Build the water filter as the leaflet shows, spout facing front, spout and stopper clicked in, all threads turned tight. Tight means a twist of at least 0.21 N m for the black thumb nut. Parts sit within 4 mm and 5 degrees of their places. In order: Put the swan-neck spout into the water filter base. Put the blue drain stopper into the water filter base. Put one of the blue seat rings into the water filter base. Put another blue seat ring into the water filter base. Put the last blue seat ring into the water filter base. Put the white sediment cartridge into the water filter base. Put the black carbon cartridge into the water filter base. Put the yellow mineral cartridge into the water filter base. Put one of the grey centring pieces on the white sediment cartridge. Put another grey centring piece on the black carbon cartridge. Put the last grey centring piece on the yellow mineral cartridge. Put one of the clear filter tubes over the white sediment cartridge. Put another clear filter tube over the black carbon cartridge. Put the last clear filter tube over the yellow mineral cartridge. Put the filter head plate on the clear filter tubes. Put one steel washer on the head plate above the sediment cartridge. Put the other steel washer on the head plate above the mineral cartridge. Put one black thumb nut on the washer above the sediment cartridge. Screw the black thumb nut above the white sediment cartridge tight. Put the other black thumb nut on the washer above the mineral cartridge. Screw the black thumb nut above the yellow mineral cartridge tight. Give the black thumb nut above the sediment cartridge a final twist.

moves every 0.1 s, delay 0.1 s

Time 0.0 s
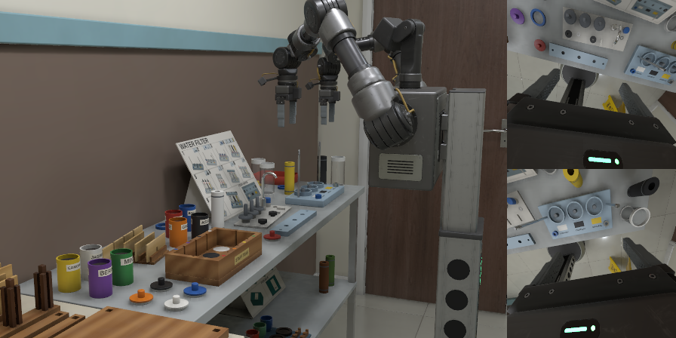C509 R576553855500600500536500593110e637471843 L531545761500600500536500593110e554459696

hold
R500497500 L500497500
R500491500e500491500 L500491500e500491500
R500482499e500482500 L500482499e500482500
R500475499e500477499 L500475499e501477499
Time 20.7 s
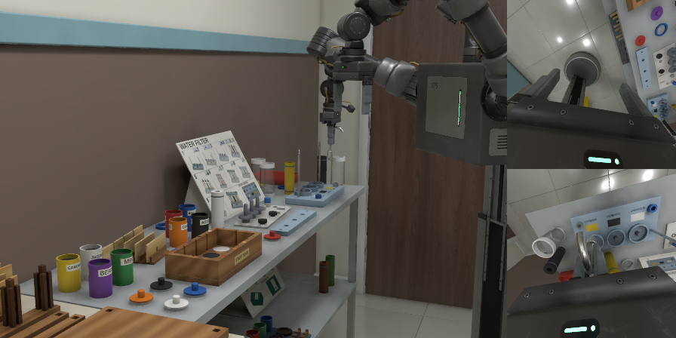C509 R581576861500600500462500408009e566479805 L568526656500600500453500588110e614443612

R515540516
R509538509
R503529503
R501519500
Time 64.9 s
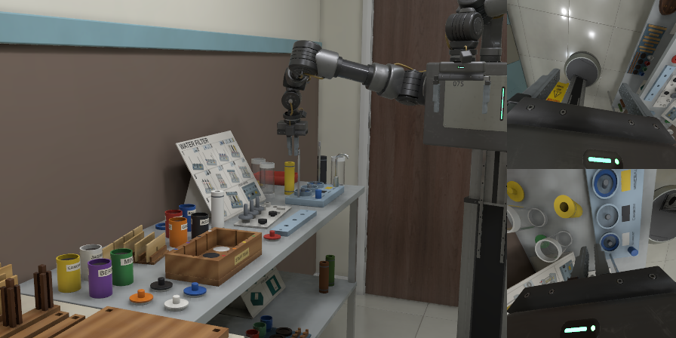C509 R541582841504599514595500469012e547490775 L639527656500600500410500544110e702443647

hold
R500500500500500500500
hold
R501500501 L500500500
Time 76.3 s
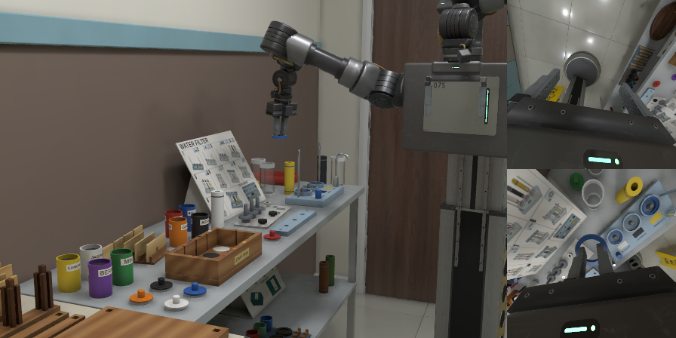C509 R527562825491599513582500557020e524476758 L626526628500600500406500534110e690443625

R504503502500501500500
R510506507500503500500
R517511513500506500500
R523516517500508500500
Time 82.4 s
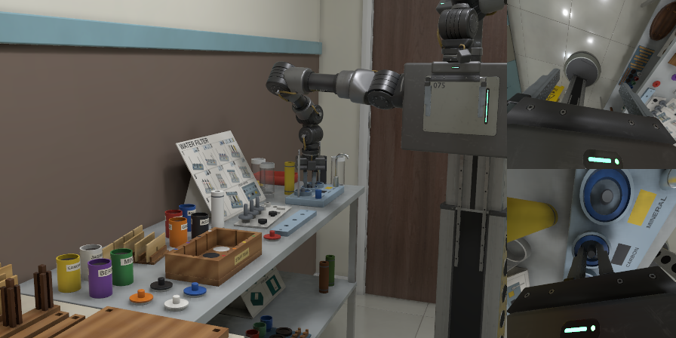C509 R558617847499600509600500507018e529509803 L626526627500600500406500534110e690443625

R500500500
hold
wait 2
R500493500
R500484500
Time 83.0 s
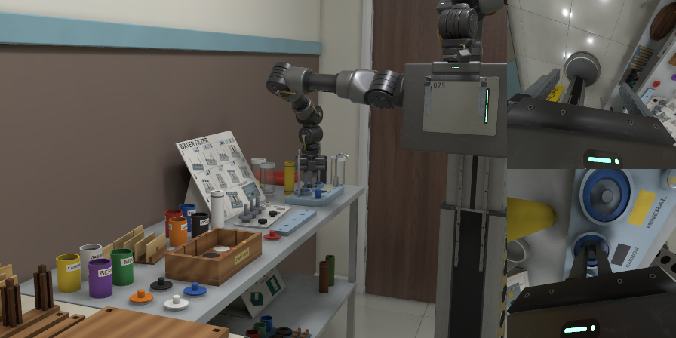C509 R558617847499600509600500507017e529509803 L626526627500600500406500534110e690443625

R501472500
R500463499500500500539
R500454499499500500500
R500448499
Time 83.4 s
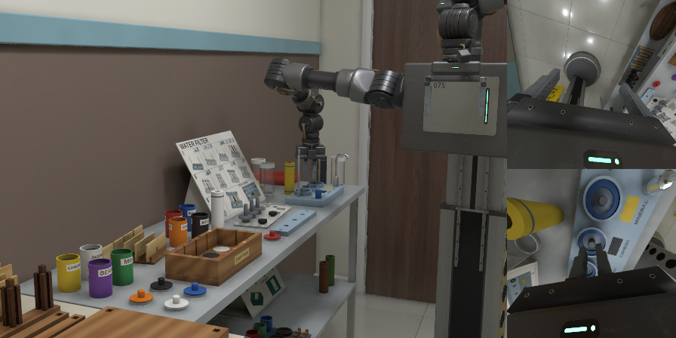C509 R558604847499600509600500507021e527504799 L626526627500600500406500534110e690443625

R498445496498500500500e496477484
R493448490e499466482
R486455480498500500500e499459473
R480463469e497461461
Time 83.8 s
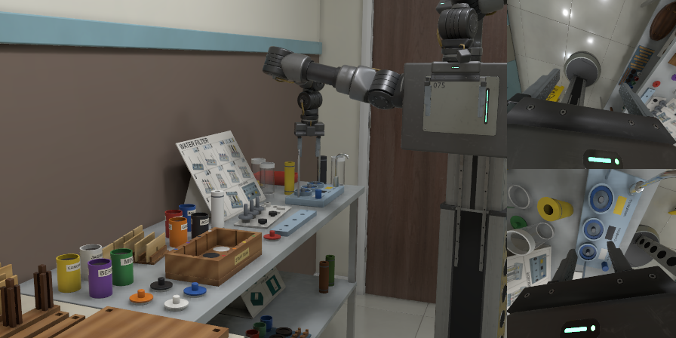C509 R556581844499600507600500507056e526494792 L626526627500600500406501534110e690443625

R475471461499500500500
R471478457498500499500
R470485455
R469489455498499500500
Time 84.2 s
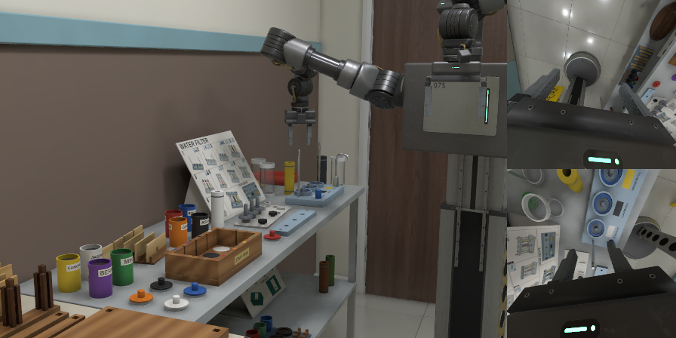C509 R545570827500600505600500507056e524480773 L626527627500600500406500534110e690443625

R470491454
R470493454498500500500
R469496454
R469497454498500500500
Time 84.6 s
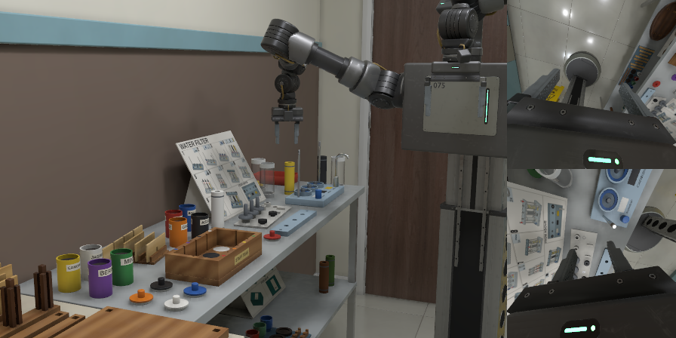C509 R532567808500600503600500507056e524475751 L626526627500600500406500534110e690443625

R469499453
R469500454
R469501454498500500500
R469502454
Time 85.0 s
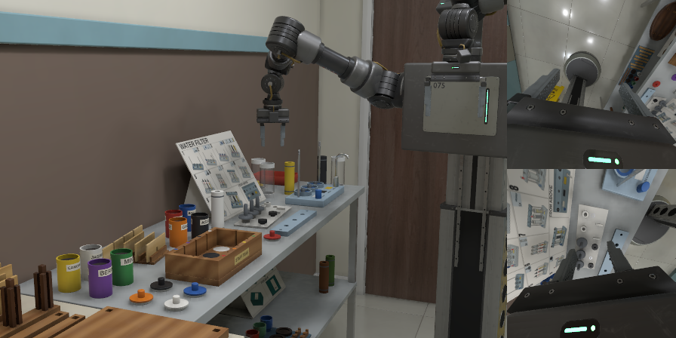C509 R518566787500600502600500507056e528474731 L626526627500600500406500534110e690443625

R469504454e510501472
R469505454e510501474
R469506454499500501500
R469507455
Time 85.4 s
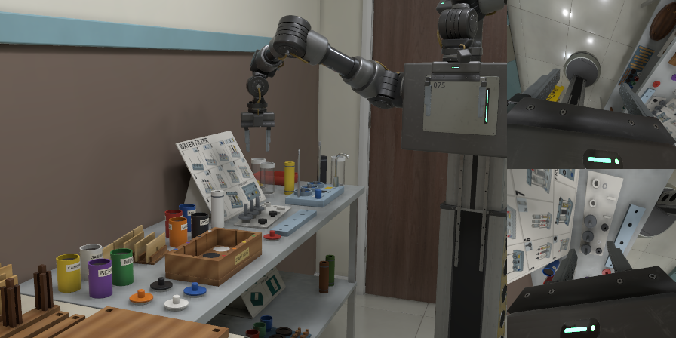C509 R505568768501600501600499507056e532475719 L626526627500600500406500534110e690443625

R469509455
R469511455
R470512456
R470514456
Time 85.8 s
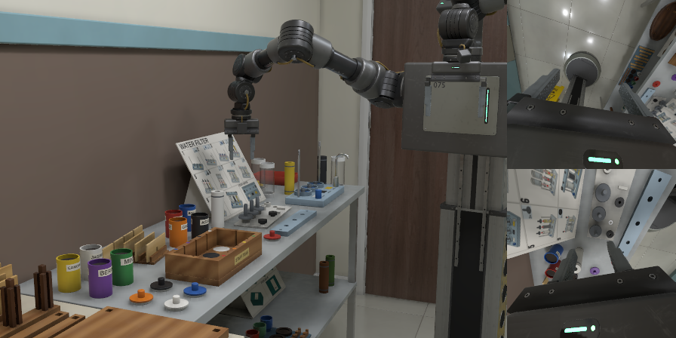C509 R492573748500600500600500507056e534479710 L626526627500600500406500534110e690443625

R470517457
R471520459
R475522465
R480524473
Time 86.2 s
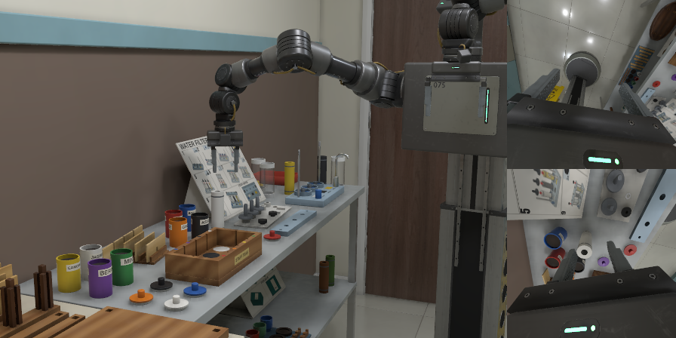C509 R480580730500600500600499507056e533486708 L626526627500600500406500534110e690443625

R487522483
R494517492
R498509498
hold
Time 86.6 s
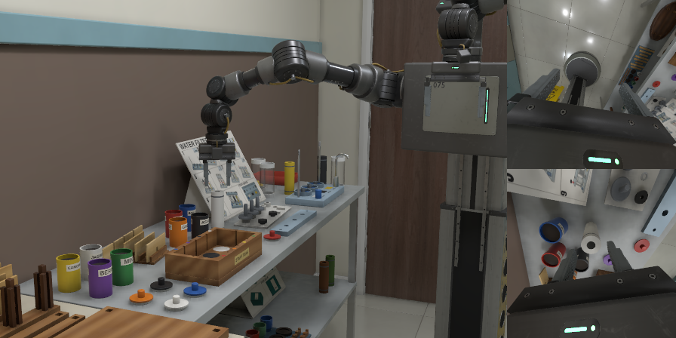C509 R475589723500600500600500507056e530493708 L625526627500600500406500534110e690443625

R500500501
hold
hold
hold
R500504500
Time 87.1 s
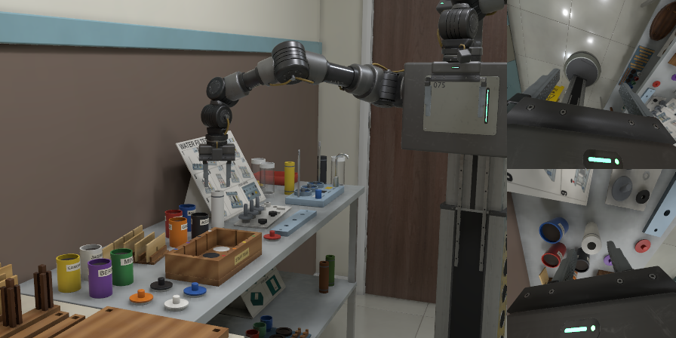C509 R475589723500600500600500507056e530494708 L626526627500600500406500534110e690443625

R500509500
R500515500
R500518500
R500517500
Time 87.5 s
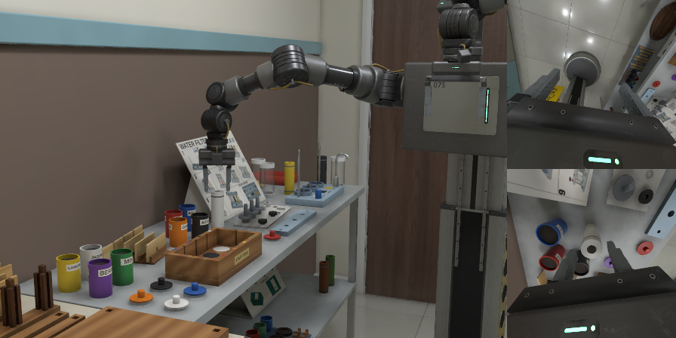C509 R475594723500600500600500507056e530497708 L626526627500600500406500534110e690443625

R500513501
R501508500
R501504500
hold
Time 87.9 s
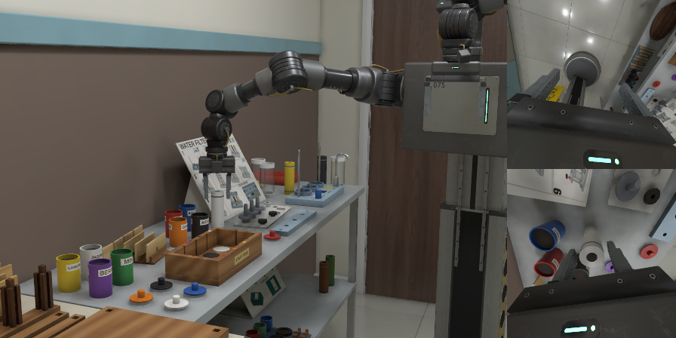C509 R475599723500600500600500507056e529501708 L626526627500600500406500534110e690443625

R500500500
R500500500500499500460
R500500500500499500460
R500500500500500500460
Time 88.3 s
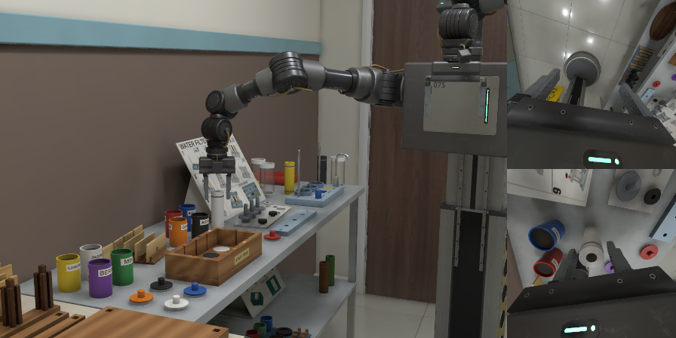C509 R475599723500600500600500508048e529501708 L626526627500600500406500534110e690443625

R500499500500500500460
hold
hold
R500494500
R501486500
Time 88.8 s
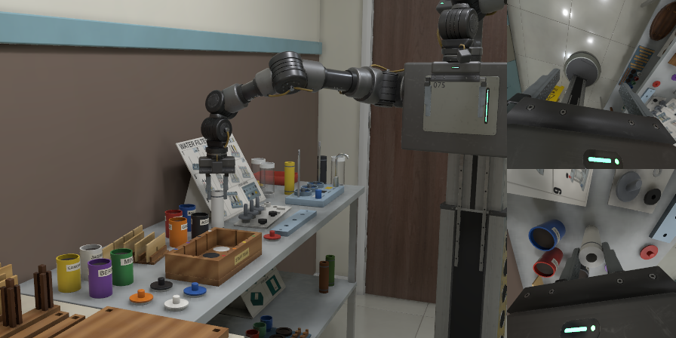C509 R475599723500600500600500508039e529501708 L626526627500600500406500534110e690443625

R501476500
R502468501
R503458503
R504452505
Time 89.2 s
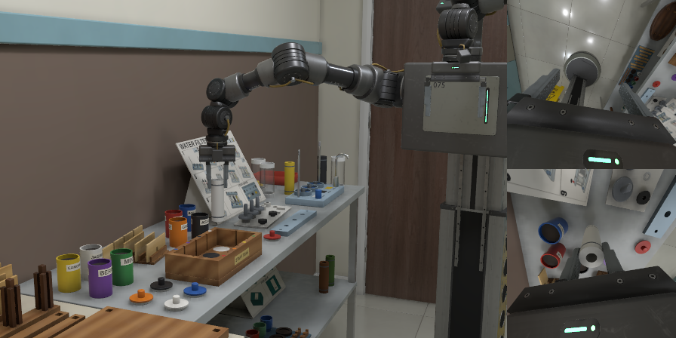C509 R475588723500600500600500508039e530495707 L626526627500600500406501534110e690443625

R506450507e510463506
R508450509
R510451512
R512452515
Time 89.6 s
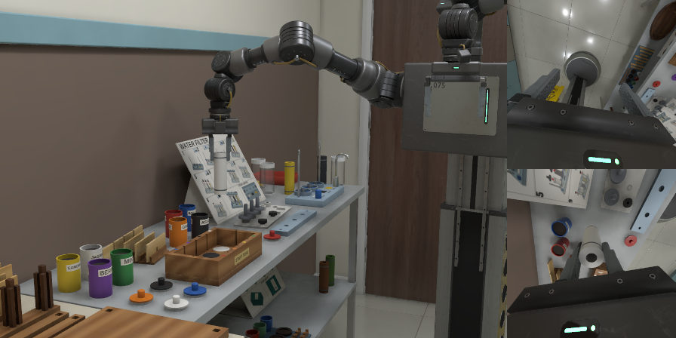C509 R478566727500600500600500508039e535480709 L626526627500600500406501534110e690443625

R514453518
R516455520e516465512
R519458522e519463514
R520461524e518468513
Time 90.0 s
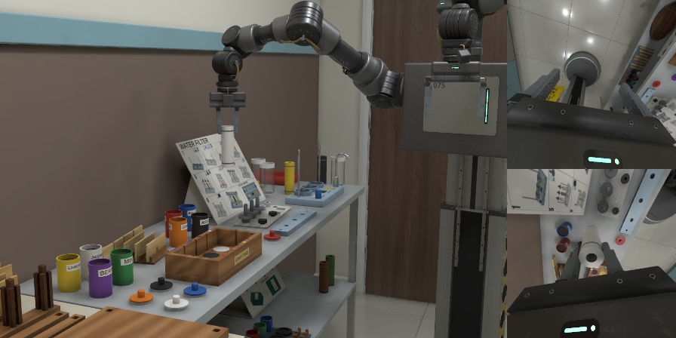C509 R484547734500600500600500508039e541466712 L626527627500600500406501534110e690443625

R519466524
R517473521
R513481516
R508488510
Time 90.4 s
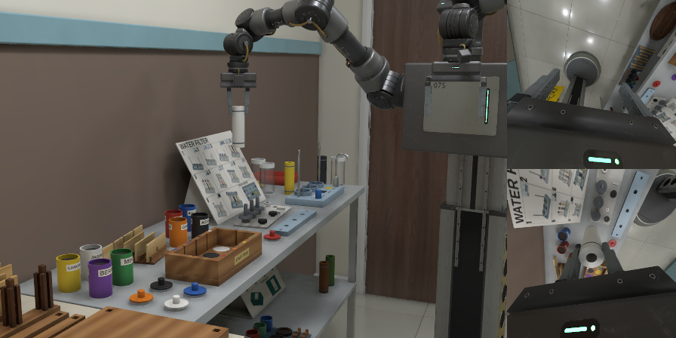C509 R492533744499600500600501508039e548455716 L626526627500600500406500534110e690443625

R504494505
hold
hold
hold
R500500500 B498500496
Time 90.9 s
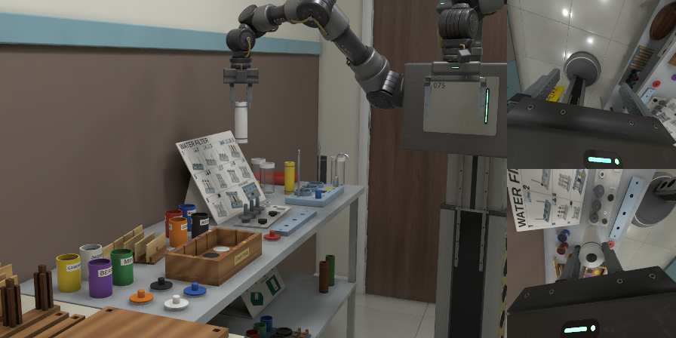C509 R493531746500600500600500508039e550453717 L626526627500600500406500534110e690443625

B490500483
B480501465
R502499506499501500500 L501498505 B472501449
R502499509 L501497508 B466502439
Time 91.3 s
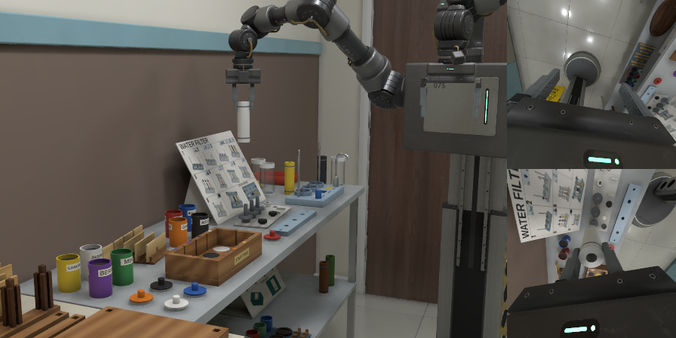C509 R496531757500600501600500503039e552453727 L622527631500600500408500539110e687443628

R502499507 B464502436
B466502438
B471502448
R500499494 B478501462
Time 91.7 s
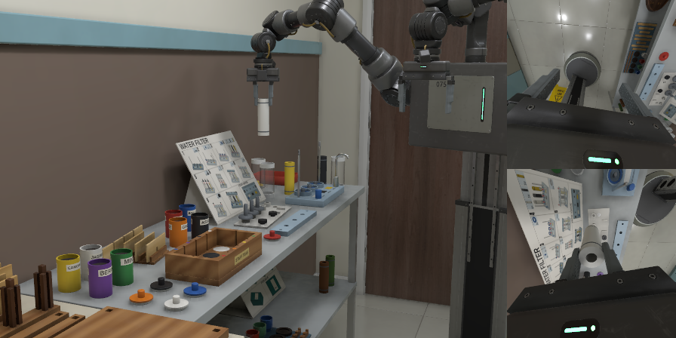C509 R514531804500600499599500483039e562452762 L615526657500600499417501555110e676443639

B487500480
R498500495 L499501496
R497500495
hold
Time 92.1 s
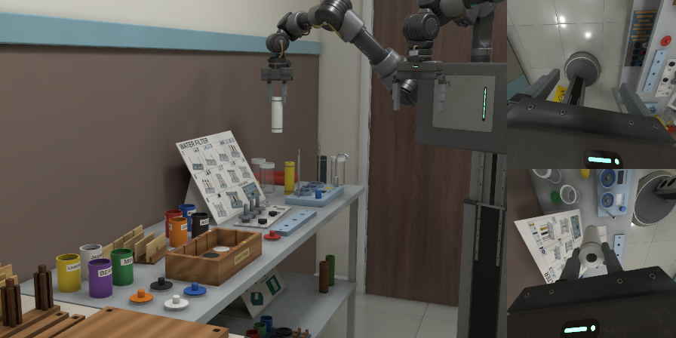C509 R525531820500600499597500476039e569452775 L614526666500600499421501561110e673443644

hold
hold
hold
hold
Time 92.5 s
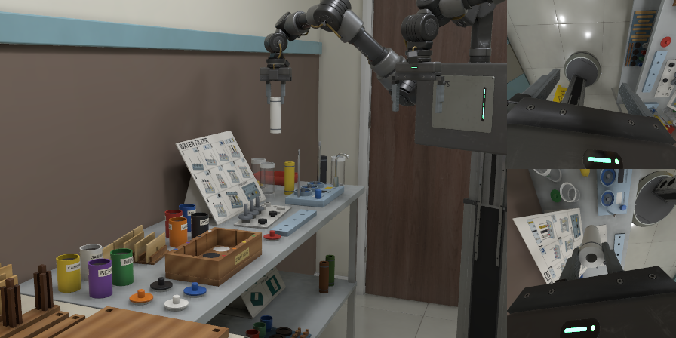C509 R524531819500600500597500476039e569453775 L613527665500600500421500561110e673443644

hold
hold
R505502501
R513505505
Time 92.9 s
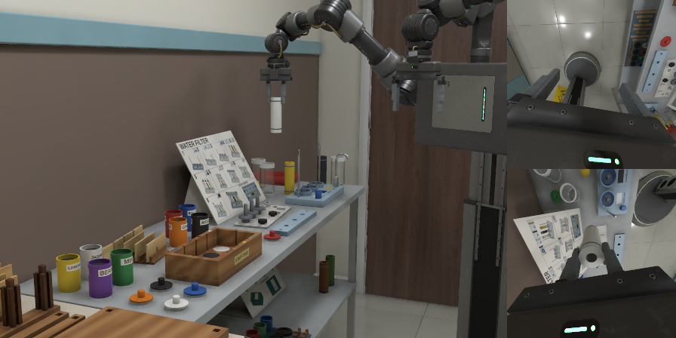C509 R524531819500600500597500476039e569452775 L613527665500600500421500561110e673443644

R523507508500499500500
R531510511
R537517512500499500500
R539524513500498500500
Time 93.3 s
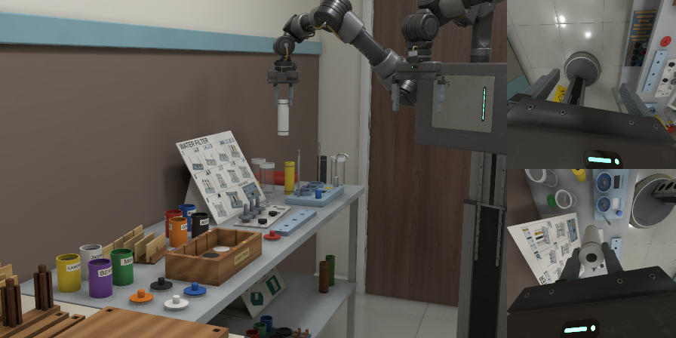C509 R532535822500600500597500477039e568454771 L613526665500600500421500561110e673443644

R534534512501498499500
R526542510e483522500
R517548507500499499500
R510550504500498500500
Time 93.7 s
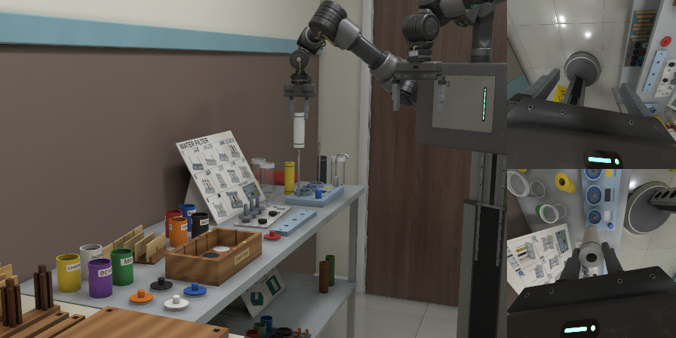C509 R547549827500600500598500479039e563461769 L613526665500600500421500561110e673443644

R506553502
R503551500
R501545499
R501538500
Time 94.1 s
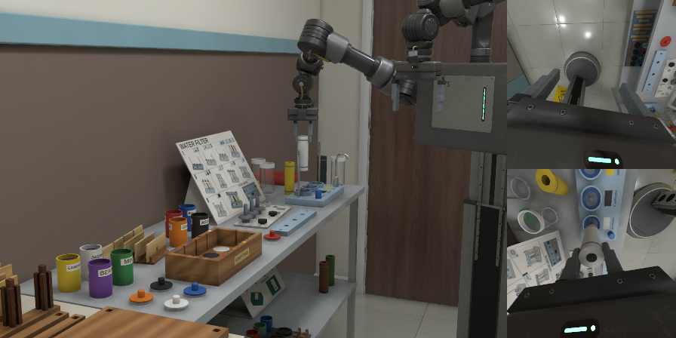C509 R549571828500600500598500481039e554476772 L613526665500600500421500561110e673443644

R501528500
R501518500
R500508499
R500502499
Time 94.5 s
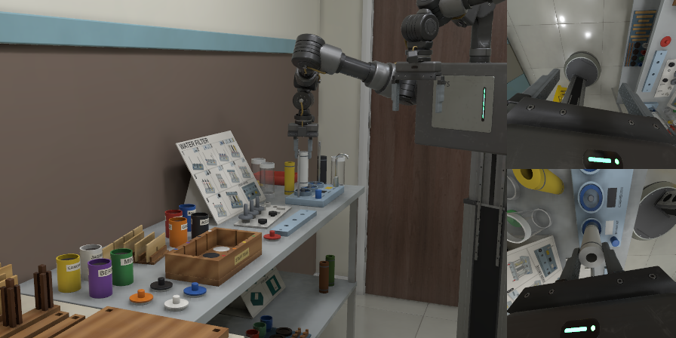C509 R550584828500600500598500481039e549486774 L613526665500600500421500561110e673443644

hold
hold
R501500501
R501502501
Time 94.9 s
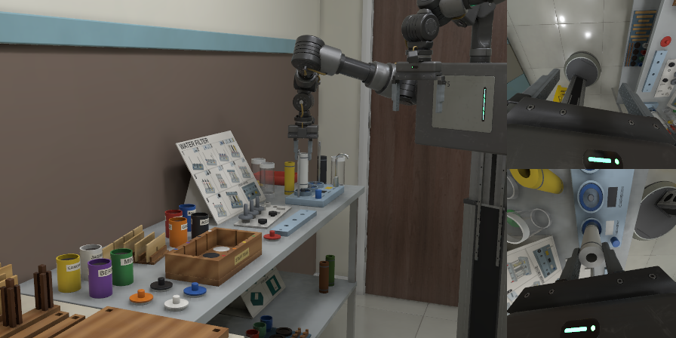C509 R550585828500600500598500481039e549487774 L613526665500600500421500561110e673443644

R501506501
R500510500
R500512500e497508503
R500512500e498505504
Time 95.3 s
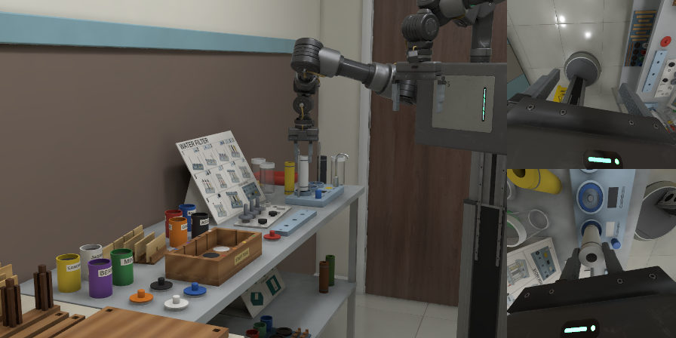C509 R550588828500600500598500481039e548489775 L613526665500600500421500561110e673443644

R500510500e498505503
R500506500e498507500
R501503500e499504500
R501502500
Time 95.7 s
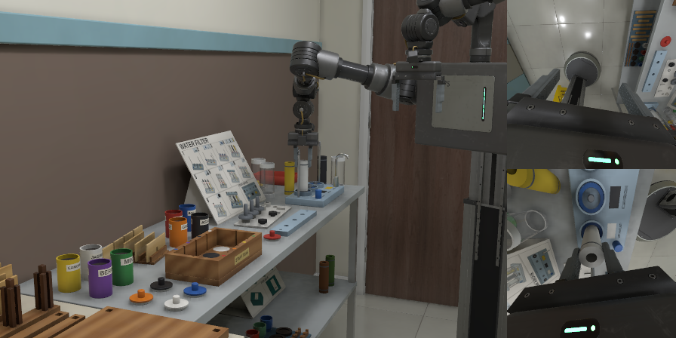C509 R550592829500600500598500481039e547491776 L613526665500600500421500561110e673443644

hold
R500500500
hold
hold
R500500500500500500512
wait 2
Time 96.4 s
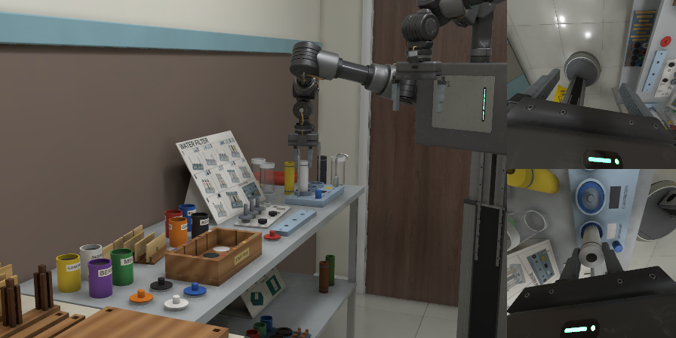C509 R550592829500600500598500481039e547492776 L613526665500600500421500561110e673443644

hold
hold
hold
R501493500
